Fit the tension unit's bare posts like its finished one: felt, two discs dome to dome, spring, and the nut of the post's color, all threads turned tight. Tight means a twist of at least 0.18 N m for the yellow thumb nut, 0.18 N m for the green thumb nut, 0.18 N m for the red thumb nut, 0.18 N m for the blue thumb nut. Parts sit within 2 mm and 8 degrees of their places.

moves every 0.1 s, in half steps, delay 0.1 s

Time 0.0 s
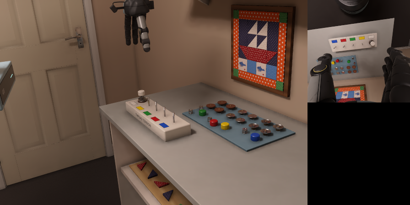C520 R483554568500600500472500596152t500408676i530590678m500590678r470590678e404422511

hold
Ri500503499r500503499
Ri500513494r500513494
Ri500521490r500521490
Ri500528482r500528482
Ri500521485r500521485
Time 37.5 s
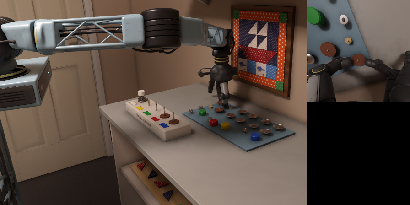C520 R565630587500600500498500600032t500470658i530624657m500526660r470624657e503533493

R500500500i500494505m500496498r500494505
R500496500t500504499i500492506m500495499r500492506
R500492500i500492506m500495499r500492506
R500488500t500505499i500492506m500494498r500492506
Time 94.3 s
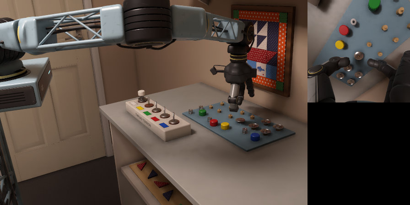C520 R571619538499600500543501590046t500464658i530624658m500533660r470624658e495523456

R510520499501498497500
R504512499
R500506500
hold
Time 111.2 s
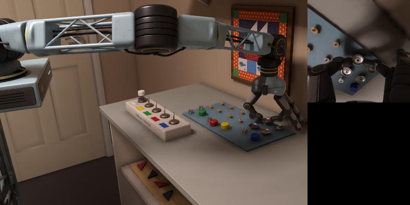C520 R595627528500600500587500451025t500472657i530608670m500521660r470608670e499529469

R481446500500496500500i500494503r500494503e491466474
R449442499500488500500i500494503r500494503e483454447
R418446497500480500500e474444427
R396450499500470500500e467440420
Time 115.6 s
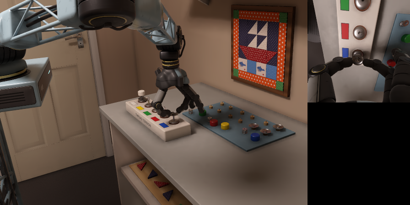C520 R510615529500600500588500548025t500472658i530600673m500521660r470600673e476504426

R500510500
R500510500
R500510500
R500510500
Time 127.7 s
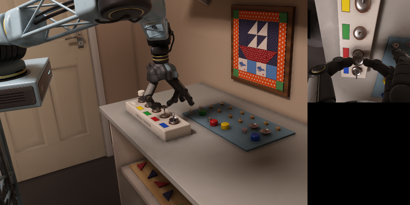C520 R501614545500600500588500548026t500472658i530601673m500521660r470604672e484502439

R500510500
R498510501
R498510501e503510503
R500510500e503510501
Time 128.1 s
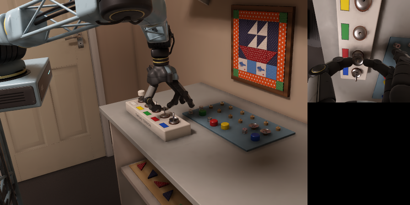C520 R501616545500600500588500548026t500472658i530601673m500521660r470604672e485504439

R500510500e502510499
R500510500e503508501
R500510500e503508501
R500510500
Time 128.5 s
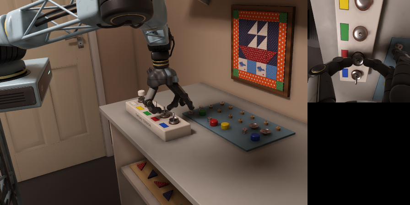C520 R501618545500600500588500548026t500472658i530601673m500521660r470604672e485506439

R500508500
R500504500
hold
hold
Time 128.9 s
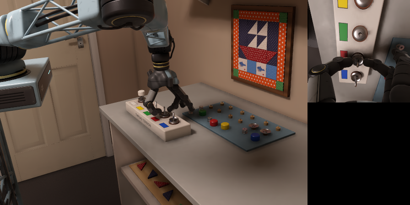C520 R501620545500600500588500548026t500472658i530601673m500521660r470604672e485506439

Rt500501500m500497499
R500498500t500501500m500499500
Rt500499500m500501500
hold
Rt500498500m500502500
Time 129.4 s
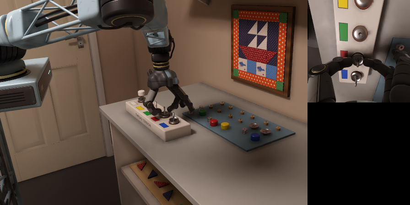C520 R501620545500600500588500548026t500472658i530601673m500522660r470604672e485506439

R500498500t500498500m500502500
R500496500t500495500m500505500
R500488500t500493500i500511494m500509500r500509494
R500470500t500493500i500517489m500509500r500513491
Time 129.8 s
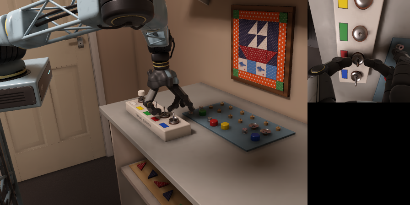C520 R501619545500600500588500548032t500469658i530601673m500525660r470604672e485505439

R502450499t500496500i500519488m500507500r500513491e489472493
R521440493500502500500i500514490r500512490e485472486
R546442486500508500500i500509493r500509492e485474488
R580460475500516500500r500507494e490488491
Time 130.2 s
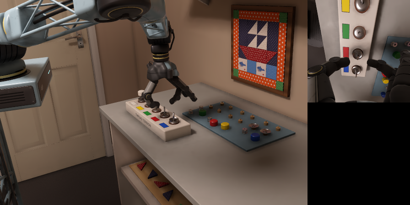C520 R504609544500600500588500547045t500464657i530622660m500533660r470619662e482499437

R607478468500522500500e496500495
R621494465500528500500i500502498e503510501
R623500464500532500500e509516507
R621504465500536500500e512520510
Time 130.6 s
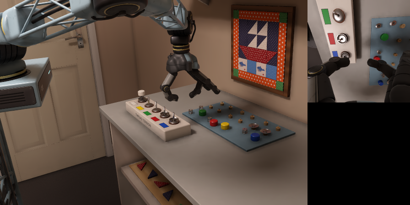C520 R527604537500600500595500530046t500464658i530623659m500533660r470624657e483501437

R623508464499538498500i500503497e517524517
R623514463499538498500e521530524
R621520465499536498500e523530530
R618528466499532498500e525536534
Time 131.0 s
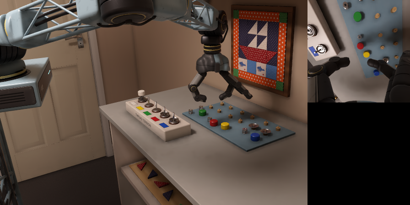C520 R552606530499600501600501504046t500464658i530622659m500533660r470624657e487507442

R611536467499528496500e525542536
R594540471499522496500e525544536
R575538479499514496500
R554534485499508496500
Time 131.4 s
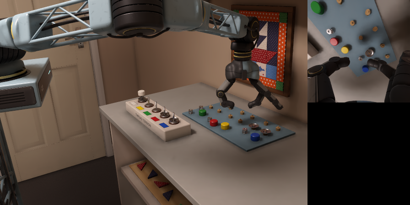C520 R574614523499600501599502485046t500464658i530622659m500533660r470624657e492516449

R535532492499506496500
R520526495
R510518499
R504512499
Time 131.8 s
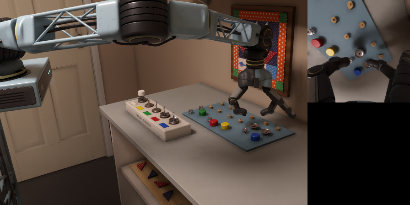C520 R581620521500600500598500481046t500464658i530622659m500533660r470624657e494520452

R502506499
hold
R500500500
hold
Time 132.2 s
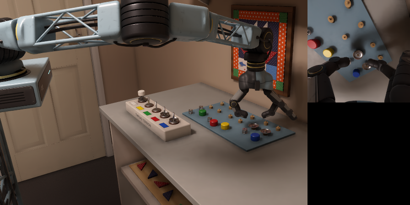C520 R581621521500600500598500482046t500464658i530622659m500533660r470624657e494520452

hold
hold
R500516500e503514501
R501532502e503526501
R501538502
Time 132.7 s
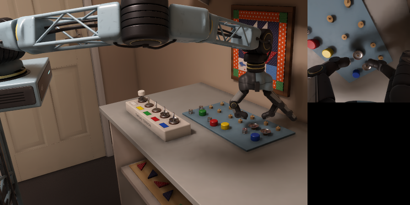C520 R581624521500600500598500482046t500464658i530622659m500533660r470624657e494523453

R498528501
R498518501
R500514500
R500510500
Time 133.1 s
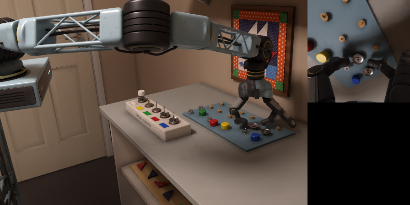C520 R581629521500600500598500482046t500464658i530622659m500533660r470624657e494525453

hold
R500500500
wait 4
Rt500502500i500502498m500497500
Rt500504500m500495500
hold
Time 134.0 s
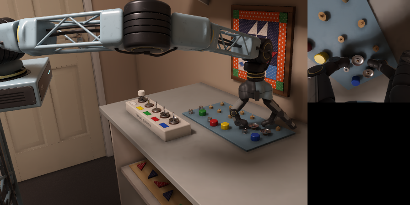C520 R581630521500600500598500482044t500465658i530622660m500532660r470624657e495526453

Rt500504500i500503497m500495500
Rt500505500m500495500
Rt500505500m500495500
Rm500495500
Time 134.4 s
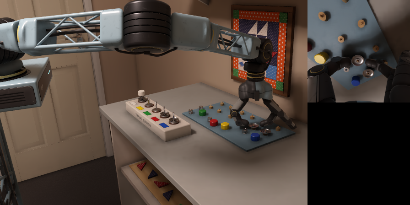C520 R581630521500600500598500482033t500469658i530621660m500526660r470624657e495526453

Rt500503500m500495500
Rt500503500m500495500
Rt500499499m500499499
Rt500501499i500501499m500496498r500495504
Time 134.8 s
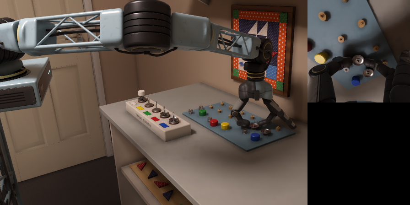C520 R581629521500600500598500482027t500472658i530621661m500522660r470624657e495525453

Ri500497503r500493506
Rt500503499i500494504m500495498r500493506
R500498500i500494505m500496499r500492506
R500494500i500494504r500492506
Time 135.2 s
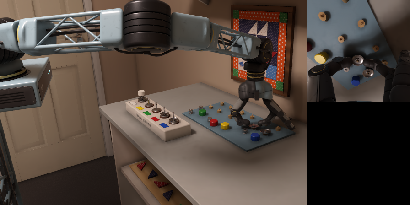C520 R581629521500600500598500482025t500472657i530616664m500521659r470618663e495525453

R500488500t500503499i500492505m500496499r500492506
R498474501i500494504r500492505
R496456501i500494504r500493505e495476493
R476440511500498500500i500494503r500495503e489466483
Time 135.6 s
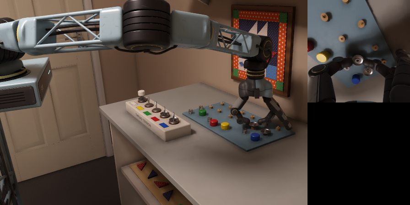C520 R581626521500600500598500482025t500472658i530608669m500521660r470608669e494522453

R445434524500492500500i500496502r500495503e484452474
R414434539500486500500i500497501r500498501e478440468
R396442548501480502500i500496502r500498501e477440470
R385456552501476502500e478450474
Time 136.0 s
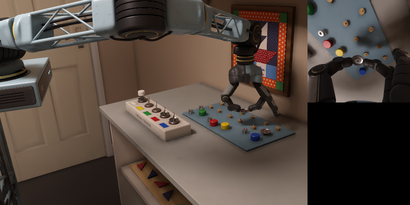C520 R568612527501600500599499489025t500472658i530603672m500521660r470604672e490510446

R381466553499472503500e482462479
R377474555499468503500e487470488
R375484555501466504500r500498501e488472491
R376492557501466504500e494478500
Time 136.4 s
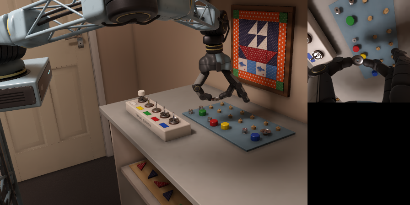C520 R543605538502600499599499510025t500472658i530600674m500521660r470603673e486502443

R374496558501466504500e498484507
R374498558499466503500e504486516
R375500555499468503500e507490521
R385502552501474502500e510496522
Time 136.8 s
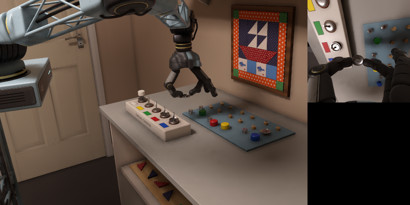C520 R517604550501600499594499534025t500472658i530600674m500521660r470602673e486498446

R400506546501480504500e511498526
R420510537501486504500e512500528
R442518527501490502500e513508523
R464520517
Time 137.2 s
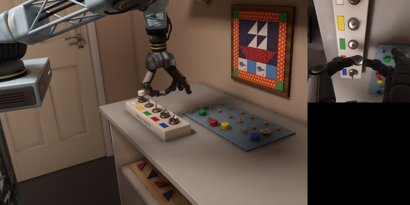C520 R497606559501600500589500546025t500472658i530600674m500521660r470602673e489498451

R480520509501498502500
R491516505
R496512501
hold
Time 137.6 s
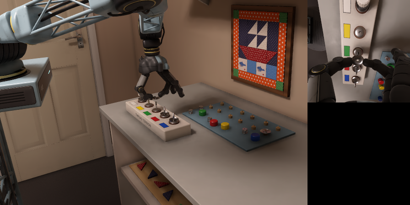C520 R493610561500600500588500548025t500472658i530600674m500521660r470601673e490500453

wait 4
R500500500
hold
hold
R500502500
R501506502
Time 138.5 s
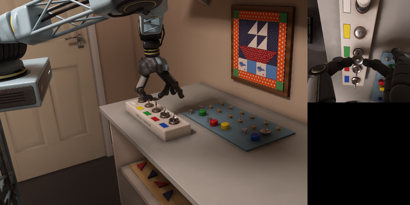C520 R493610561500600500588500548025t500472658i530600674m500521660r470601673e490500453

R501508502
R499506503
R498504501
R500504500
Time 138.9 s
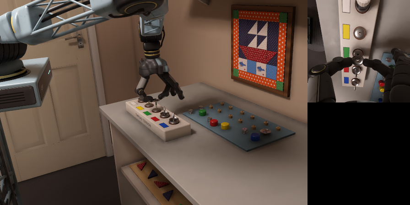C520 R493612561500600500588500548025t500472658i530600674m500521660r470601673e490501454

hold
R500502500
R500502500
R500502500
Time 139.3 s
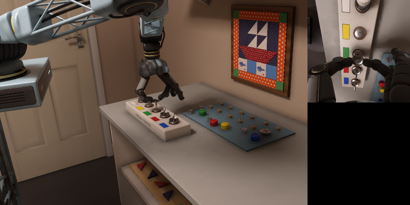C520 R493612561500600500588500548025t500472658i530600674m500521660r470601673e491501454

R500502500
R500504500e502508499
R500506500e502510499
R500508500e502508499
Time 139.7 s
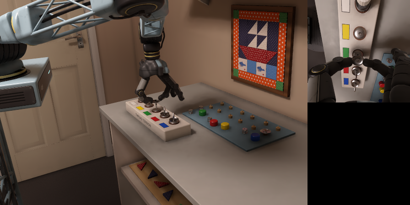C520 R494613561500600500588500548025t500472658i530600674m500521660r470601673e491502453

R500510500e503508501
R500510500
R500510500
R500510500
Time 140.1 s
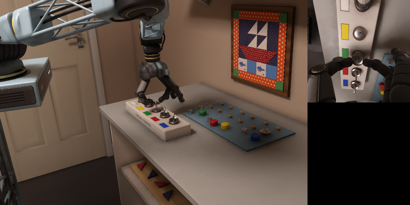C520 R494615561500600500588500548025t500472658i530600674m500521660r470601673e491504454

R500510500
R500510500
R500510500
R500510500
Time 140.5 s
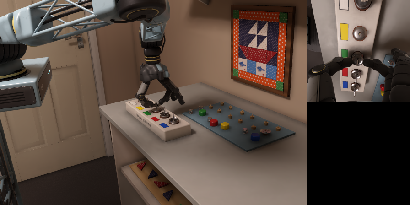C520 R494618561500600500588500548025t500472658i530600674m500521660r470601673e492505454

R500510500
R500510500
R500508500
hold
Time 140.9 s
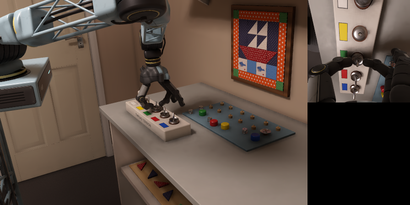C520 R494620561500600500588500548025t500472658i530600674m500521660r470601673e492506455

hold
R498500501
hold
Rt500502499m500498499
R500498500t500499500m500499500
Rm500501500
R500498500
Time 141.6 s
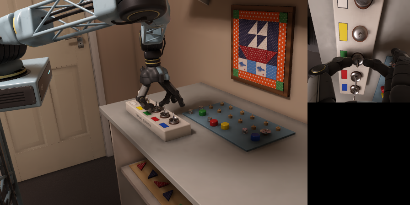C520 R494620561500600500588500548025t500472658i530600674m500521660r470601673e492506455

Rt500498500m500502500
Rt500498500m500502500
R500498500t500495500i500506497m500507500r500505497e500504500
R500494500t500492500i500515491m500510500r500514491e499502496
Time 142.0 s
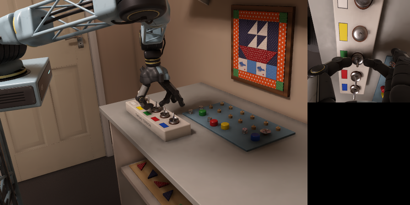C520 R494619561500600500588500548030t500470658i530601674m500523660r470602673e492506455

R500480500i500518489m500510500r500516489e496492495
R500458500t500496500i500516489r500516489e492476494
R511444494i500511491r500511491e486466486
R528440484500502500500i500506494r500507494e481466477
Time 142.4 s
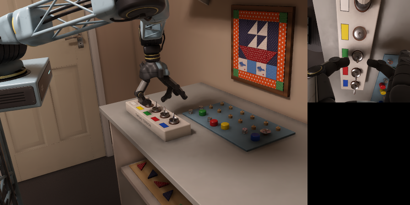C520 R494612561500600500588500548046t500464657i530620661m500533660r470621660e490501453

R555452470500506500500i500505496r500503497e480476467
R583470453500510500500i500503497r500503497e480490461
R602486442500514500500r500503497e481504460
R609496438500516500500i500505496r500503497e485510465
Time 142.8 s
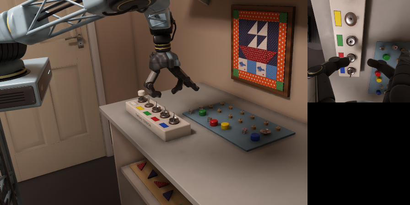C520 R510605552500600500591500542046t500464657i530619662m500533660r470619662e486499445

R610500439500518500500i500505496r500503497e490514472
R610502439500520500500i500508493r500503497e493512479
R610506439499522498500i500504496r500503497e497516486
R610506439499522498500e501520491
